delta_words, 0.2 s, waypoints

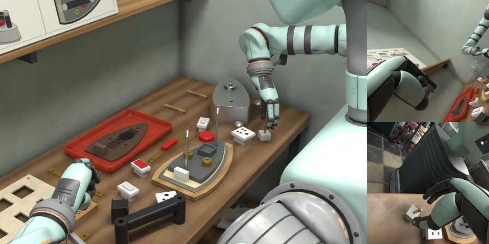R 225 597 1089, -1 100 0, 18 0 -98, 39, tips 13 14 105, 20 65 105, 5 65 105. L -133 483 665, 18 53 83, -11 85 -51, 0, tips 18 -37 67, 15 -39 104, 5 -37 62. Base. Camera 650, 1 49 87, 100 -3 0

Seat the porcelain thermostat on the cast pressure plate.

R down 4 open 1t500500500i500500500m500500500 L right 0t500500500i500499501m500500500 B500500500
